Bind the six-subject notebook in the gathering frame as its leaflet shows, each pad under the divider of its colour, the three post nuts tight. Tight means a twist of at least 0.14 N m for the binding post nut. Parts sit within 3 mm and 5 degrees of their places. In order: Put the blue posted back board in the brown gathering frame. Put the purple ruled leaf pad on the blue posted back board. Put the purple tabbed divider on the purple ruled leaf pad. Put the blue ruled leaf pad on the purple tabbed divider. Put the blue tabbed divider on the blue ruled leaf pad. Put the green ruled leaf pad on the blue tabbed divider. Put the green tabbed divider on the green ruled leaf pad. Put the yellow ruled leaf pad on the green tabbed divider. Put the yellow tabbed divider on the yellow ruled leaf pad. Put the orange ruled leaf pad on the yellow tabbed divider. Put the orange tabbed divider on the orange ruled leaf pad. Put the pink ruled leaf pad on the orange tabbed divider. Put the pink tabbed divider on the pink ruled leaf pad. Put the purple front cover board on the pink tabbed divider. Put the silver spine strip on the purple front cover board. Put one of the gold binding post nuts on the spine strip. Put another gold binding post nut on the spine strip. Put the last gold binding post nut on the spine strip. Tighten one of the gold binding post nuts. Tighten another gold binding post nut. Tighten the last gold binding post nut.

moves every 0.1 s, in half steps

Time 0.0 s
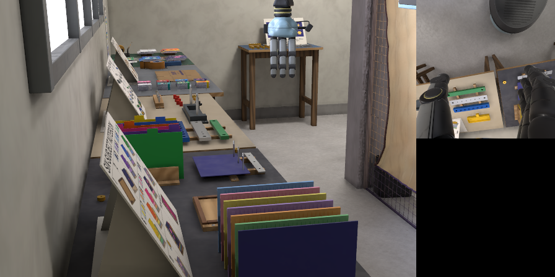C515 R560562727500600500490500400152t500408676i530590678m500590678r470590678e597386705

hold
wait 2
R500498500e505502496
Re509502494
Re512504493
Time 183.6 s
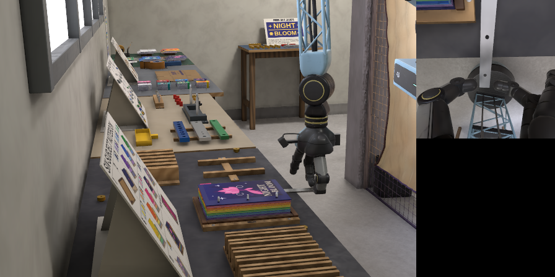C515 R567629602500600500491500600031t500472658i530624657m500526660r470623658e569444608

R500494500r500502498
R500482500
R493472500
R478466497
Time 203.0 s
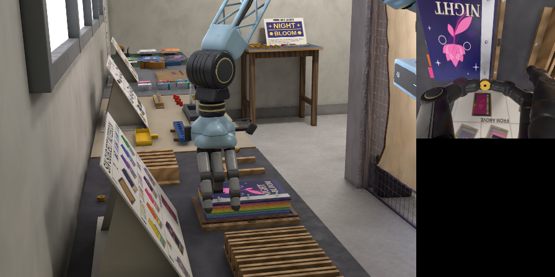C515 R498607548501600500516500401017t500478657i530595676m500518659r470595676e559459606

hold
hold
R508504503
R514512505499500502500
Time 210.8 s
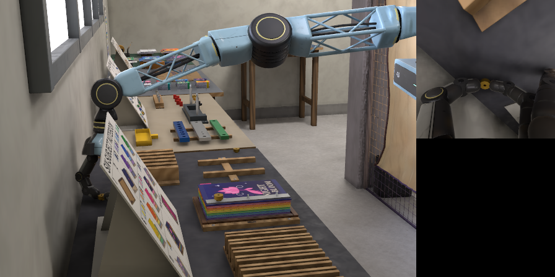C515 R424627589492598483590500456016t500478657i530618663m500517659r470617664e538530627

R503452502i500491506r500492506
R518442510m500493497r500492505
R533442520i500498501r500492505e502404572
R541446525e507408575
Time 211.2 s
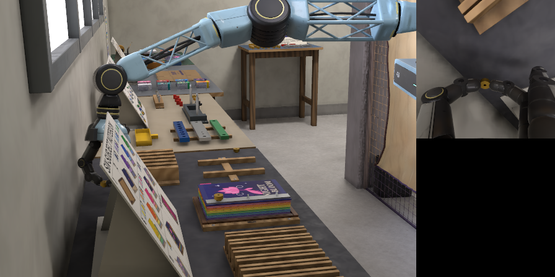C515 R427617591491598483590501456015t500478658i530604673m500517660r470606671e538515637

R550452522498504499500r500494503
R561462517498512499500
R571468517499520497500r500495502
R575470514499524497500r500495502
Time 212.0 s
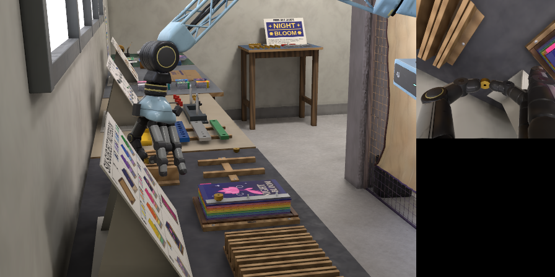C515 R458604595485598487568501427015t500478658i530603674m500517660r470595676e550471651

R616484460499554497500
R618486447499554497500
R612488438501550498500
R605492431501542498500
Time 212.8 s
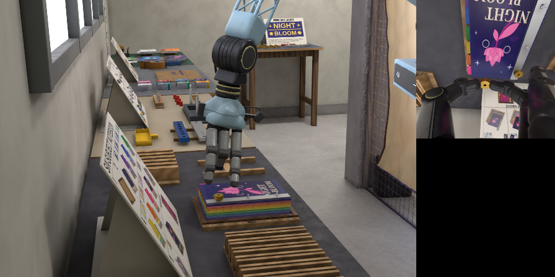C515 R501601569480598496517500401015t500478658i530603674m500517660r470595676e571441612

R571508420501502498500
R558514433
R546516442
R530522460
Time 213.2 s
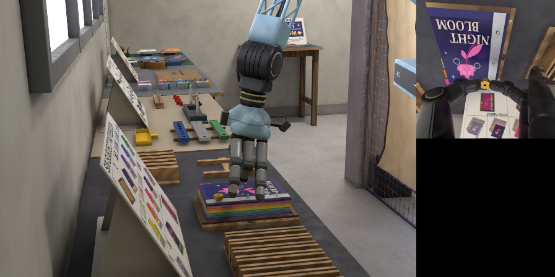C515 R512603556480598497516500401015t500478658i530603674m500517660r470595676e576441599

R517522475
R507514490
hold
hold
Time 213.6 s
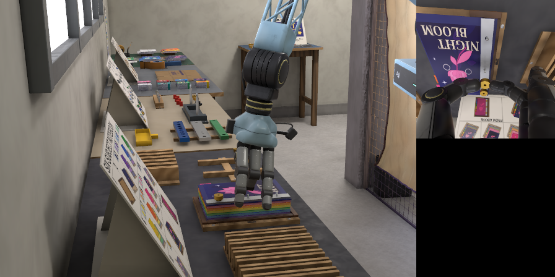C515 R515607551481598497516500401015t500478658i530603674m500517660r470595676e576442595

hold
R500502500
R506508502
R509514504501500503500
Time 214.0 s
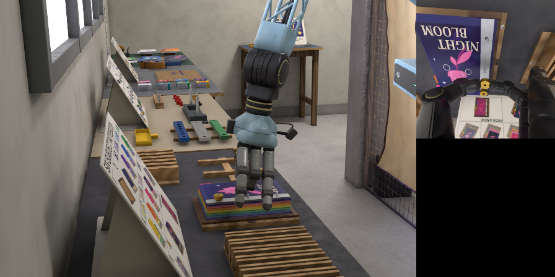C515 R516607551481598497516500401015t500478658i530603674m500517660r470595676e576443594

R508518503
R506518499
R502516501499500502500
R502512501
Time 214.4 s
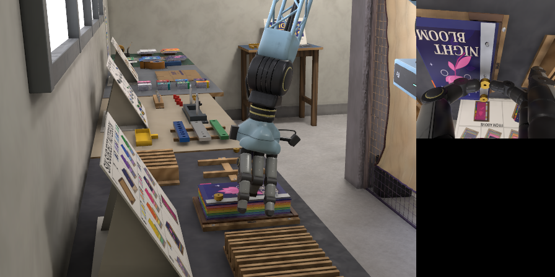C515 R517611551479598497516500401015t500478658i530603674m500517660r470595676e576444591

R502508501
R502508501
R502510501
R502512501
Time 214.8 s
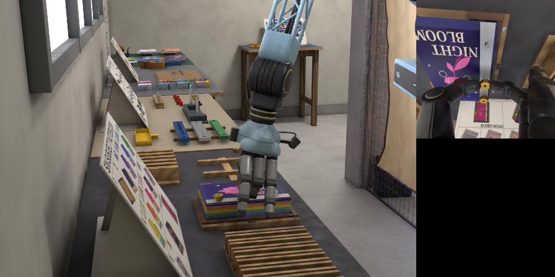C515 R517612551479598496516500401015t500479657i530603674m500517659r470595676e576445590

hold
R500506500
R500502500
hold
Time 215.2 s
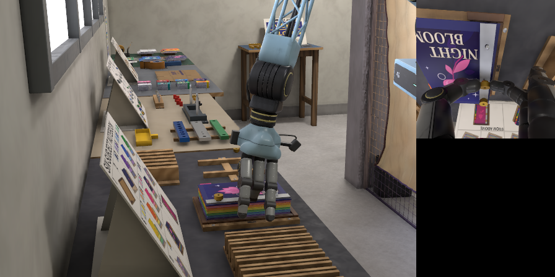C515 R517614551479598497516500401015t500479657i530603674m500517660r470595676e576446589

hold
hold
R502500501
hold
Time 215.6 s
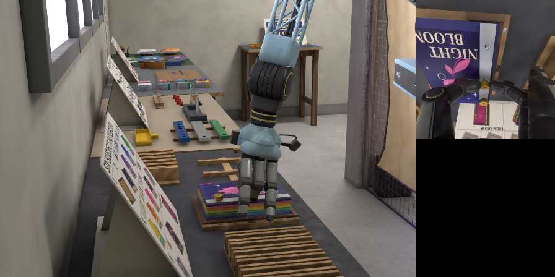C515 R517614551479598497516500401015t500479657i530603674m500517660r470595676e576445589

R504500501
hold
hold
R502500501
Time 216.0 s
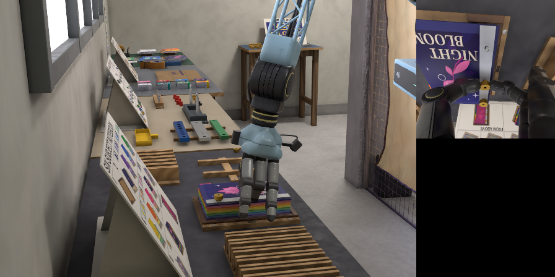C515 R518614551479598497516500401015t500479657i530603674m500517660r470595676e576445589

hold
hold
R500500500
hold
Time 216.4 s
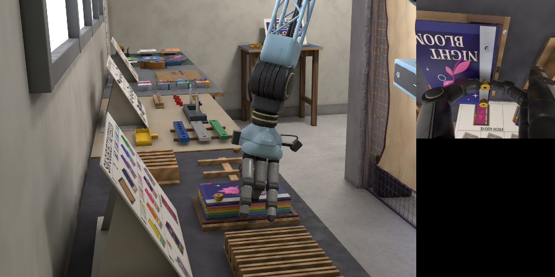C515 R518614551479598496516500401015t500479657i530603674m500517660r470595676e576445589

hold
hold
R502500501
hold
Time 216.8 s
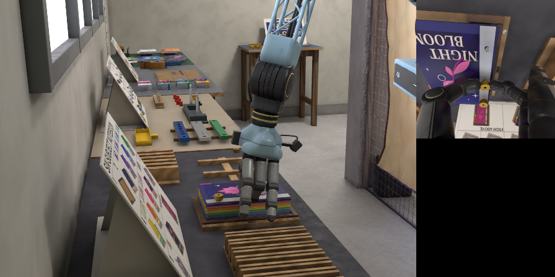C515 R518614551479598497516500401015t500479657i530603674m500517660r470595676e576445588

R502500501
R502502501
hold
hold
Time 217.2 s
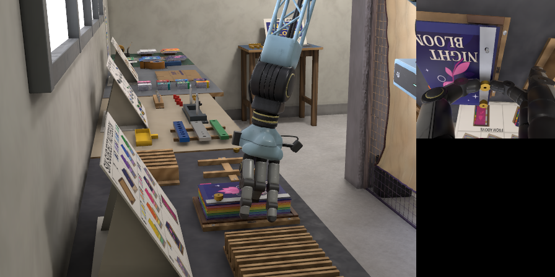C515 R518614551479598496516500401015t500479657i530603674m500517660r470595676e576446588

hold
Rt500502499i500503498m500496498
Rt500500499i500501500m500499500
Rt500499500m500501500
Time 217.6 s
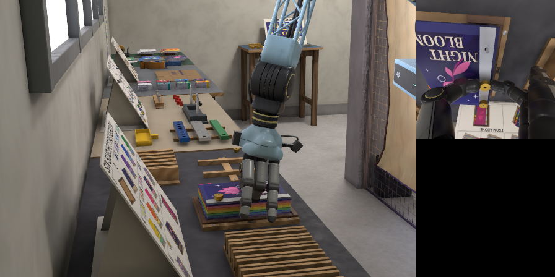C515 R518614551479598497516500401017t500478657i530602674m500518660r470595676e576446588

Rt500499500
Rt500499500m500501499
Rt500498500m500501499r500502499
Rt500495501i500503498m500506500r500505497
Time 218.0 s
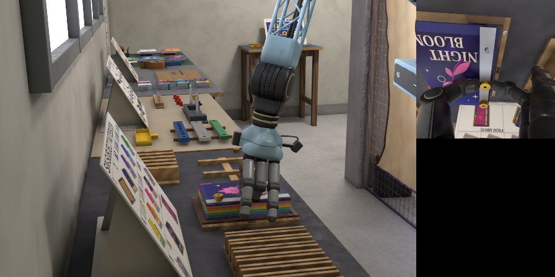C515 R518614551479598497516500401020t500476657i530603673m500520660r470596675e576446588

Rt500495500
Rt500497500i500507495m500504500r500509495
Rt500499500i500513491m500501500r500516491
Rt500501500i500513490r500515491
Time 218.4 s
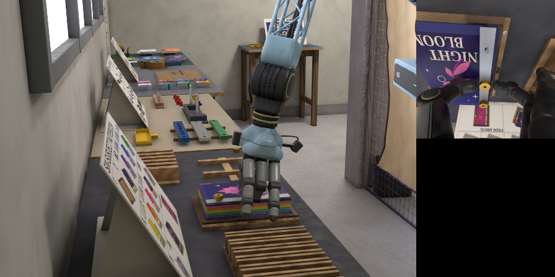C515 R518614551479598496516500401028t500473657i530614666m500524660r470610668e576446588

Ri500512491r500513492
R500498500r500511492
R500496500i500505496r500508493
R501482503500498500500i500505496r500505496
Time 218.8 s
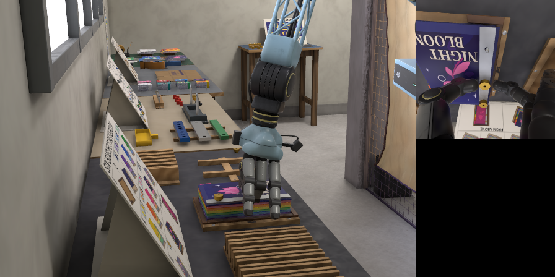C515 R518614551479598497516500401027t500474657i530621661m500524660r470622659e576445588

R499460504501494498500i500504496r500503497
R500448517501484498500
R501456542501474496500i500504496
R501468559502468494500
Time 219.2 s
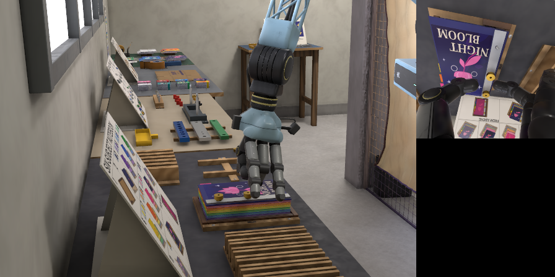C515 R519606555480598495526501404027t500474657i530621661m500524660r470624657e577440599

R501476570500466493500
R501484578500466493500
R501492588502466494500
R501498595502466494500i500505496
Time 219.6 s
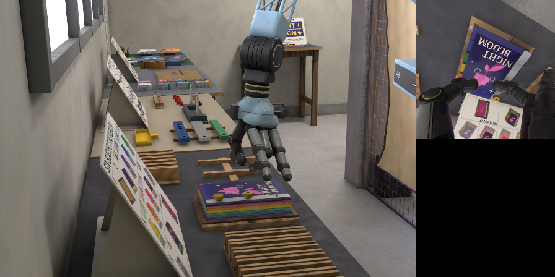C515 R519602573486599493552501414027t500474657i530622660m500524660r470624657e573437620

R502502600502466494500
R502506608503466495500i500503497
R501510612503466495500
R501512612503466495500i500499500
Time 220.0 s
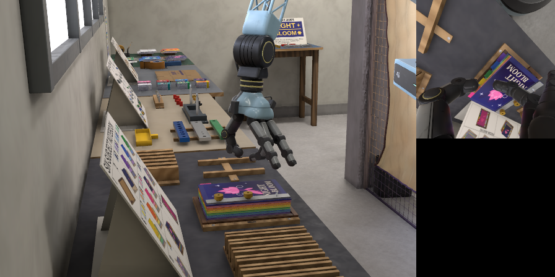C515 R519603595492599492571500430027t500474657i530625656m500524660r470624657e571438643

R499514620503464495500
R498514624505464496500
R501516626505466496500i500501500
R500516625505466496500i500500501
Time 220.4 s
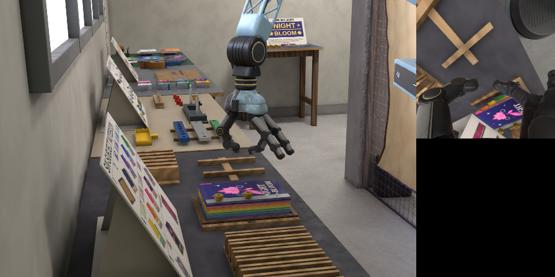C515 R519606617496600494585500448027t500474657i530625656m500524660r470624657e572442665

R499518627505466496500i500500501
R497518626506468499500
R500518625506470499500
R501518624506470499500i500501499
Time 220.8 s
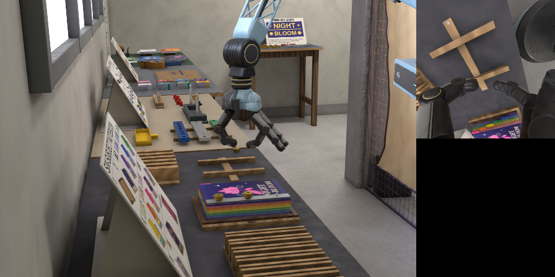C515 R519610646499600497596500472027t500474657i530623658m500524660r470624657e577447684

R497520626506472499500
R497520626506474499500
R496520623504482501500
R496520623503490499500
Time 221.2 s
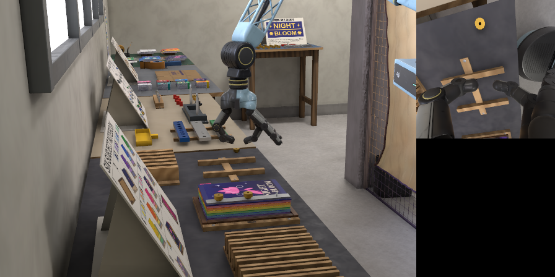C515 R519614672500600499599500488027t500474657i530623658m500524660r470624657e583453700

R496520613502496501500
R496520601
R497520583502500501500
R497520568
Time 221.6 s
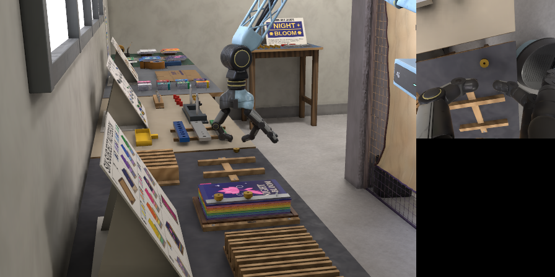C515 R518618692500600500599500490027t500474657i530623658m500524660r470624657e588459712

R496520548
R498520532
R499512516
hold
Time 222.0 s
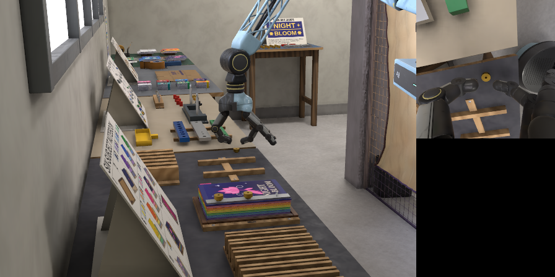C515 R518622698500600500599500490027t500474657i530623658m500524660r470624657e589463715

R500500500
hold
R500502500
R503508499
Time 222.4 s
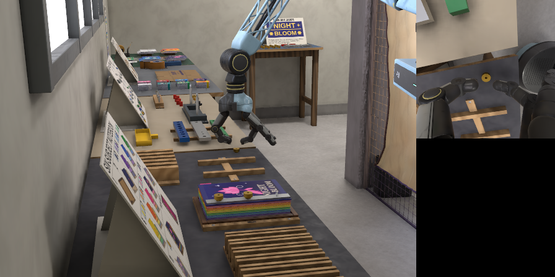C515 R518622698500600500599500490027t500474657i530623658m500524660r470624657e589463715

R504516501
R503524499
R500524500
R500522500
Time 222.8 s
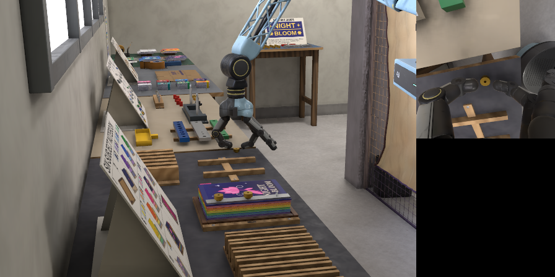C515 R518626698500600500599500490027t500474657i530623658m500524660r470624657e587466715

R500518500
R502514501
R500510500
R500506500
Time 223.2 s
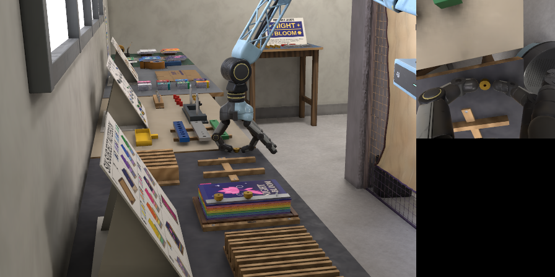C515 R518629698500600500599500490027t500474657i530623658m500524660r470624657e585468715

R500504500
R500504500
hold
Rt500500501
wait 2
R500502500t500503501m500497501
R500500500t500504500m500496500
Rt500505500m500495500
Rm500495500
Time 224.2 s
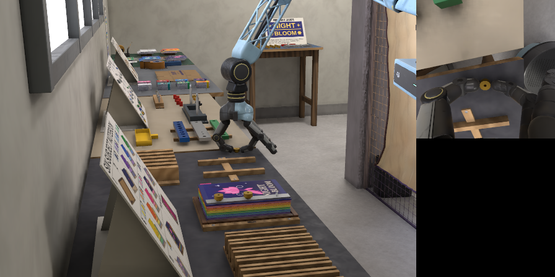C515 R518629698500600500599500490021t500477658i530623658m500521660r470624657e585468715

Rt500503500m500495500
Rt500498500m500499500
Rt500500499i500500499m500497498r500498502
Rt500502498i500496503m500495497r500494505
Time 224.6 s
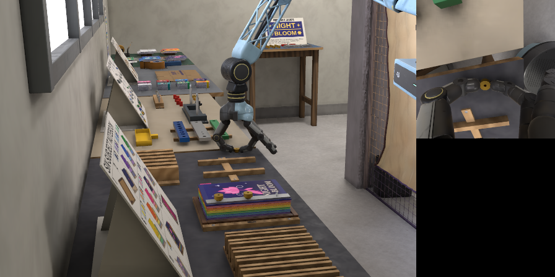C515 R518629698500600500599500490018t500477658i530621660m500518659r470624658e585468715

R500496500t500504498i500492506m500494497r500493506
R501490498i500493506r500492506
R501470491500502500500t500505499i500495503m500494498r500492506
R502454479500508500500i500498502r500492506
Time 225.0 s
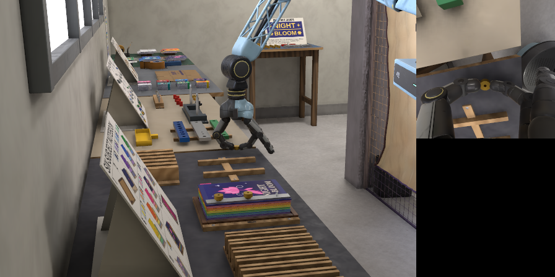C515 R518625697500600500599500488016t500478657i530610669m500518659r470614665e586466715

R507448444500522500500i500497502m500493498r500492505
R512454407498534499500i500493504m500492497r500492505
R516462380499540497500i500494503r500492505
R517468371501540498500i500496502r500492505
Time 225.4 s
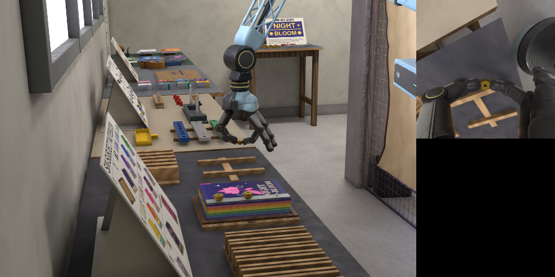C515 R521617678500600500594500465015t500479658i530604672m500518660r470604671e584454703

R517470369501538498500i500495502r500492504
R518472367498536499500i500494503r500493503
R517474369498536499500
R517478369499534497500i500494503r500496502
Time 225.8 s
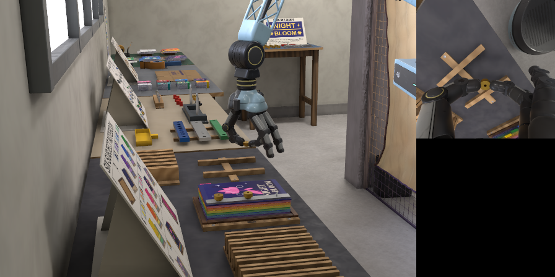C515 R524611651500600500581500441015t500479658i530598675m500518660r470597675e578444681

R514478365499534497500
R516480366498534499500
R515480368500534500500
R513482366500532500500
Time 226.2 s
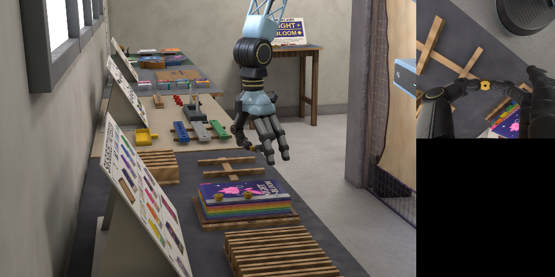C515 R527607623500600500564500423015t500479658i530595677m500518660r470594677e574438659

R512484365498532499500
R513486366498532499500
R515486368500532500500
R514488365500532500500
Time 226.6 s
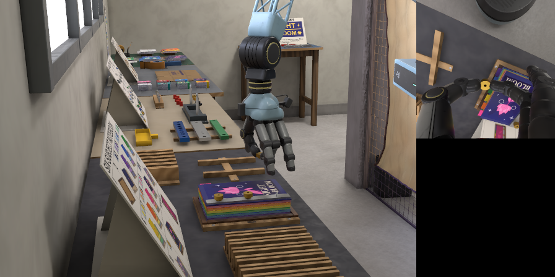C515 R530604596500600500545500411015t500479658i530595677m500518660r470594677e573436638

R512490365498532499500
R511494370498532499500
R511498377500530500500
R510500386500526500500
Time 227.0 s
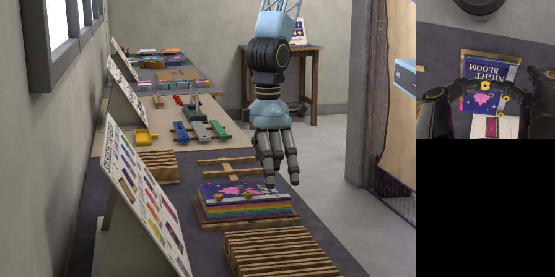C515 R532603569500600500523500403015t500479658i530595677m500518660r470594677e574437618

R507506404500518500500
R506512427500512500500
R504520447
R502520465
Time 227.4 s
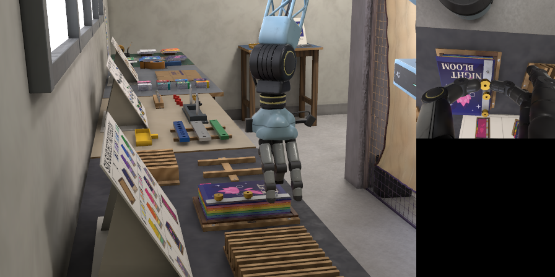C515 R533606555500600500516500401015t500479658i530595677m500518660r470594677e573441606

R502514487
hold
hold
R499500502
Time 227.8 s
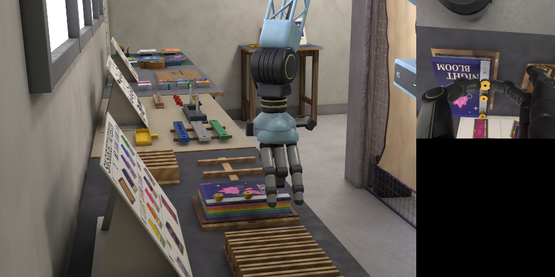C515 R533607554500600500516500401015t500479658i530595677m500518660r470594677e573442604

hold
hold
R499500502
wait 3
R508506503
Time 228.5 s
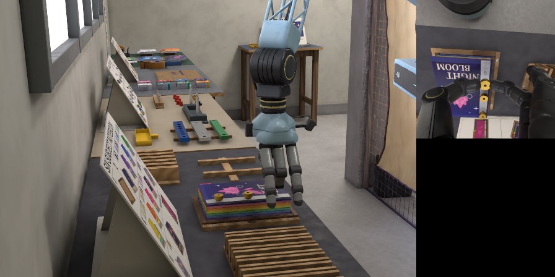C515 R533608554500600500516500401015t500479658i530595677m500518660r470594677e572442604

R512512503
R513518502499502502500
R507516500
R504514501
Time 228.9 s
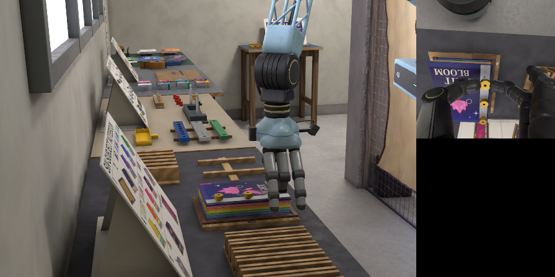C515 R535610554499600499515499401015t500479658i530595677m500518660r470594677e572443602

R502510501
R500508500
R500508500
R500508500
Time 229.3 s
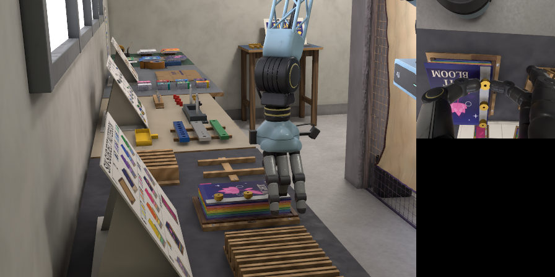C515 R535612554499600499515499401015t500479658i530595677m500518660r470594677e572444601

R500508500
R500506500
hold
hold
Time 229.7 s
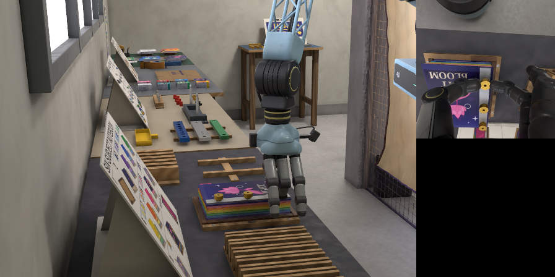C515 R535614554499600499515499401015t500479658i530595677m500517660r470594677e571445601

hold
hold
hold
R502498501
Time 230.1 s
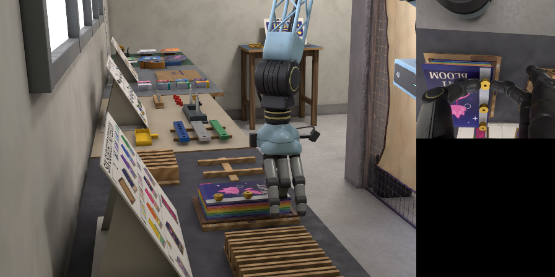C515 R535614554499600499515499401015t500479658i530595677m500518660r470594677e571445601

hold
hold
hold
Rt500502499m500496498
R500498500t500501500m500499500
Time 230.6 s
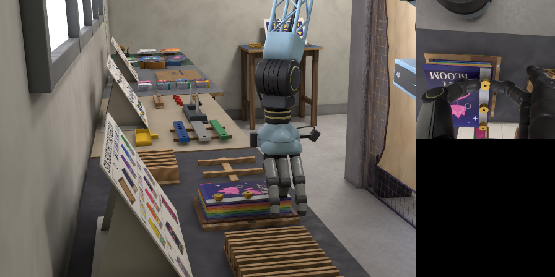C515 R535614554499600499515499401015t500479658i530595677m500518660r470594677e571445601

Rt500499500m500501500
Rt500499500
Rt500498500m500501500
hold
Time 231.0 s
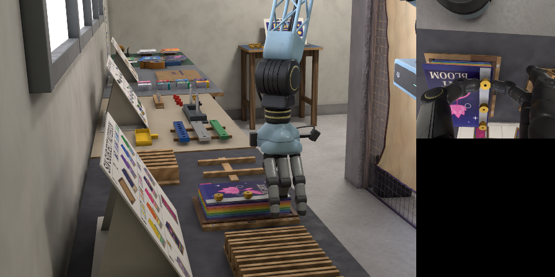C515 R535614554499600499515499401019t500477658i530595677m500520661r470594677e571445601

Rt500494500i500502499m500505499r500502499
Rt500494500i500516491m500506500r500515492
Rt500496500i500520488m500505500r500520489
Ri500520488r500522486
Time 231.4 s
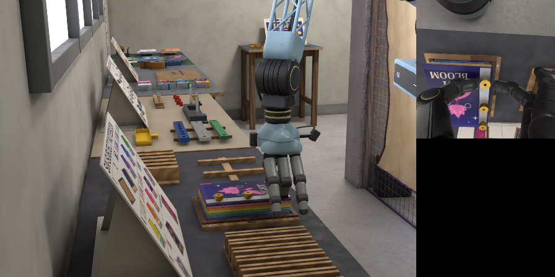C515 R535614554499600499515499401029t500472658i530610668m500525660r470610668e571445601

Ri500514490r500516489
Ri500510492r500511491
Ri500505495r500506495
R500496500i500505496r500502498
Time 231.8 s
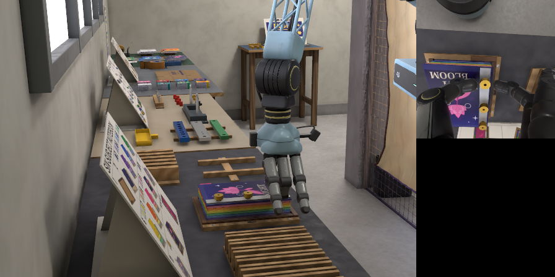C515 R535614554499600499515499401030t500472658i530619662m500525660r470621660e571445601

R500488500r500505496
R500478500i500505496
R500468500i500504496r500502498
R500460500
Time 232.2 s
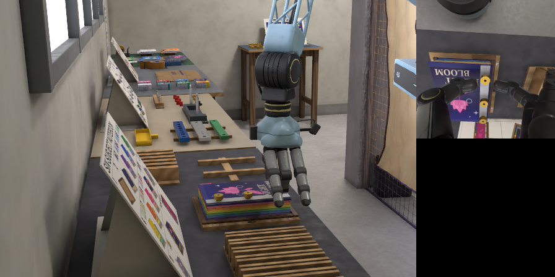C515 R535609554499600499515499401030t500472658i530623658m500525660r470625657e573442602

R500460500
R502468501
R499480502
hold
